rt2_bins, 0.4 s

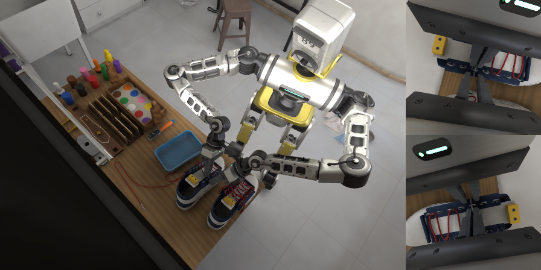R 481 -162 914, 63 13 -77, 78 -17 61, 3. L 493 -125 908, 43 -55 -72, -77 18 -61, 15. Base. Camera 823 -51 1859, -45 -19 -87, -48 88 5

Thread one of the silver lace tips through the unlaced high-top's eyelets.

0 128 128 128 128 128 128 255 128 128 127 128 128 128 246 128 128 128
